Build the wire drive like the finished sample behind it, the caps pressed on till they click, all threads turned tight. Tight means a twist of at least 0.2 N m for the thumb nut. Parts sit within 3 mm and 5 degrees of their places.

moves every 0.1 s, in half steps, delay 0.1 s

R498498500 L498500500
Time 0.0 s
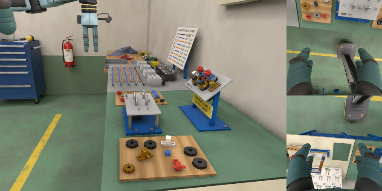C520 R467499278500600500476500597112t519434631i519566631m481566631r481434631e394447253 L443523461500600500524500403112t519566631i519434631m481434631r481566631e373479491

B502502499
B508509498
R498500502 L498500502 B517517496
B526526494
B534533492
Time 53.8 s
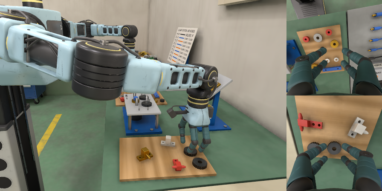C520 R539588380500600500479500598035t519474631i519526631m481526631r481474631e478520336 L480563518500600500501500600036t519526631i519474631m481474631r481526631e412509554

R496516500t500503500i500498500m500498500r500502500
Rt500505499i500492498m500492498r500508498
R496504500t500505500i500495500m500495500r500505500
hold
Rt500501501i500502501m500497501r500503501
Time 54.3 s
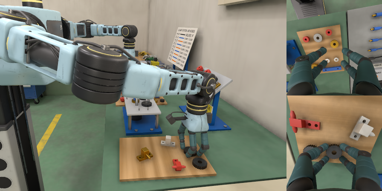C520 R539592380500600500479500598024t519479631i519520631m481519630r481480630e478522337 L480563518500600500501500600036t519526631i519474631m481474631r481526631e412509553

R498504500t500498500m500496500r500504500
Rt500501500i500499500m500499500r500501500
Rt500506498i500491498m500493498r500507498
Rt500510497i500485495m500487495r500513495
R498502498t500512496i500483494m500484493r500517493
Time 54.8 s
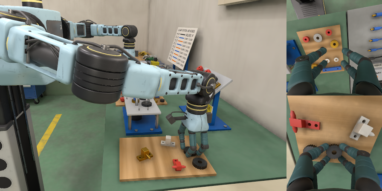C520 R539592381500600500479500598022t519481631i519519631m481516631r481483630e478522337 L480563518500600500501500600036t519526631i519474631m481474631r481526631e412509553

R496488500m500486494r500514494
R490470506r500512495
R475446525502502498500i500484494m500488495
R456426544
R435412569500502500500
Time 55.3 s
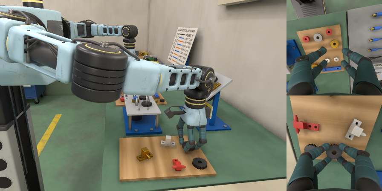C520 R536585384501600501479499598020t520482630i519518630m481515630r481485630e477519335 L480563518500600500501500600036t519526631i519474631m481474631r481526631e412509554

R419406585500504502500e506466502
R408408598500504502500e513468517
R404412602500504502500e517466525
R400420606500504502500
R398428608
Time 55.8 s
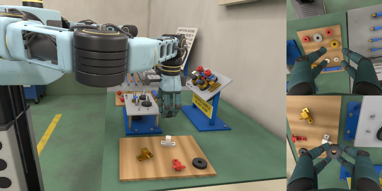C520 R517565405501600500482500598020t520482630i519518630m481515630r481485630e479512338 L480563518500600500501500600036t519526631i519474631m481474631r481526631e412509553

R395442612500504502500
R398458608
R410486594502504502500
R429512575
R454530546
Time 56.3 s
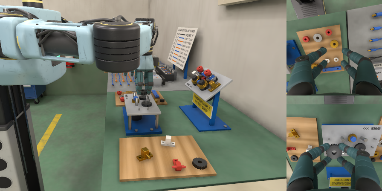C520 R497559427501600500485500599020t520482630i519518630m481515630r481485630e485511352 L480563518500600500501500600036t519526631i519474631m481474631r481526631e412509553

R475534523
R488524506
hold
hold
hold
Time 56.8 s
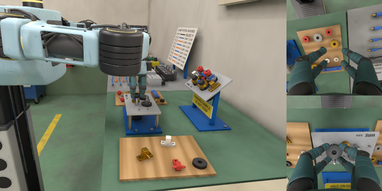C520 R494563430500600501485499599020t520482630i519518630m481515630r481485630e485513354 L480563518500600500501500600036t519526631i519474631m481474631r481526631e412509553

R498500498
R500502498i501484494m501488496r501511496
R500506498
R500508498
R498510498
R498512498e500498500
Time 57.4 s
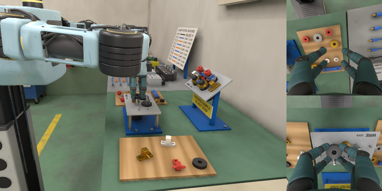C520 R494565430500600501485499599020t520482630i519518630m481514630r481485630e485514354 L480563518500600500501500600036t519526631i519474631m481474631r481526631e412509554

R498512498
R498512496
R498512498
R498512498
R498512498
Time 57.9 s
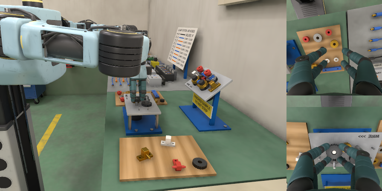C520 R494568430500600501485499599020t520482630i519518630m481514630r481485630e485514354 L480563518500600500501500600036t519526631i519474631m481474631r481526631e412509554

R498512498
R498510498
R498510498
R498512498i501483493m501488495r501511496
R498512498
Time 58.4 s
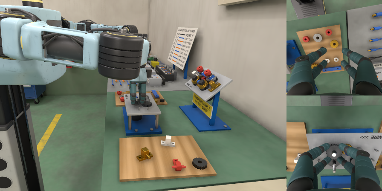C520 R494570430500600501485499599020t520482630i519518630m481514630r481485630e485515354 L480563518500600500501500600036t519526631i519474631m481474631r481526631e412509554

R498512496t499510496i501483493m501488495r501511496
R498512496i501484493m501489495r501511496
R498512496i501484494m501489496r501511497
R498508498i501484494m501488495r501511496
R498498498i501484494m501488495r501511496
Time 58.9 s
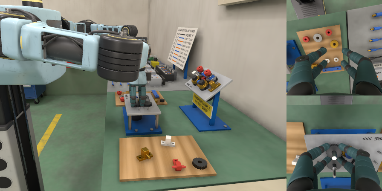C520 R494573430500600501485499599019t519482630i519518630m481515630r481485630e485517354 L480563518500600500501500600036t519526631i519474631m481474631r481526631e412509554

Rt499510497i501484494m501488495r501511496
Ri501484494m501488495r501511496
Ri501484494m501488495r501511496
Ri501484494m501488495r501511496
Ri501484494m501488495r501511496
Rt499509497i501485494m501489496r501511496
R500500498t499504498i501492497m501495498r501505498
Rt500499500i500501500m500501500r500499500
Rt500498500i500502500m500502500r500498500
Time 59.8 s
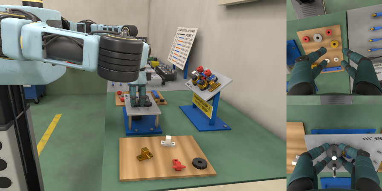C520 R494573430500600501485499599021t519481630i519519630m481515630r481484630e485517354 L480563518500600500501500600036t519526631i519474631m481474631r481526631e412509553

Rt500496500i500504500m500504500r500496500
Rr500496500
Rm500503500
Ri500503500
R498500498t500499500r500498500
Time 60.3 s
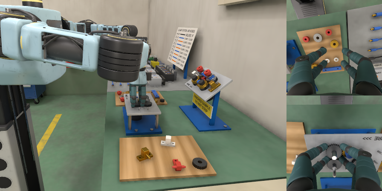C520 R494573430500600501485499599028t519477630i519521630m481520630r481480630e485517354 L480563518500600500501500600036t519526631i519474631m481474631r481526631e412509553

R498490498i500503500
R498476498t500498500i500504500r500498500
R502448494t500498501i500506501m500505501r500496501
R506422488i500504501r500496501
R521412467i500501501
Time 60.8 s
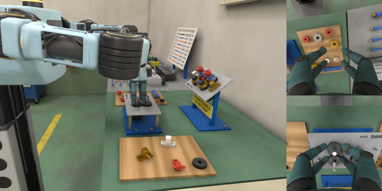C520 R495565430500600501485499599035t519475631i519527631m481523631r481476631e485514353 L480563518500600500501500600036t519526631i519474631m481474631r481526631e412509553

R542422440t499499500m500503500r500498500
R566452409498498500500
R585486383r500499500
R593516370498498500500e465502421
R597538366e467508433
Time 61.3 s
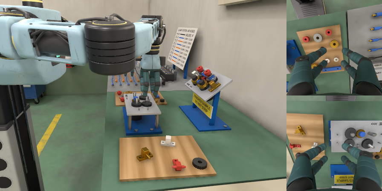C520 R507556414500600501484499599036t518474631i519526631m481526631r481475631e482510343 L480563518500600500501500600036t519526631i519474631m481474631r481526631e412509553

R595552368498498500500e466512441
R593564372e472518455
R591570374498498498500
R591576376498498498500
R585578383
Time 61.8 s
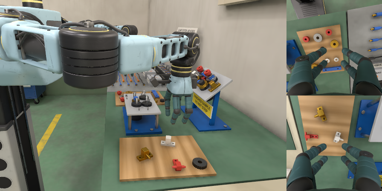C520 R528568385499600501483499599036t518474631i519526631m481526631r481475631e475513331 L480563518500600500501500600036t519526631i519474631m481474631r481526631e412509553

R574576395498498498500
R557564418
R538550445
R519530471
R506516488
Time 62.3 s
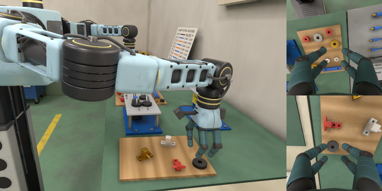C520 R542583366499600500482499598036t518474631i519526631m481526631r481475631e475518331 L480563518500600500501500600036t519526631i519474631m481474631r481526631e412509553

hold
hold
hold
R500506500
R500516502500498498500
R500532502
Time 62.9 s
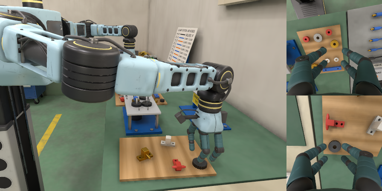C520 R543584366500600500482500598036t518474631i519526631m481526631r481475631e475519331 L480563518500600500501500600036t519526631i519474631m481474631r481526631e412509554

R498544502
R498542500
R498530500t500505500i500494500m500494500r500506500
R498516500t500511500i500488500m500488500r500511500
Rt500511500
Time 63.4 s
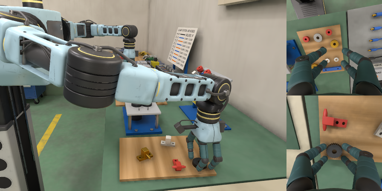C520 R543592366500600500481500598031t518476631i519524631m481524631r481477631e475522333 L480563518500600500501500600036t519526631i519474631m481474631r481526631e412509554

Rt500501500i500494499m500496499r500504499
Rt500502498i500490496m500493496r500506497
Rt500506496i500485493m500487493r500511494
R498502496i500486495m500488495r500511495
R496490500i500489496m500491497e502488500
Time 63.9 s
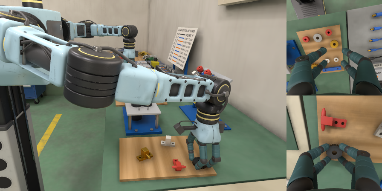C520 R543592366500600500481500598020t519481630i519518630m481516629r481484630e475522333 L480563518500600500501500600036t519526631i519474631m481474631r481526631e412509554

R492474508
R479452529
R462438555
R443428584500502500500
R432426603
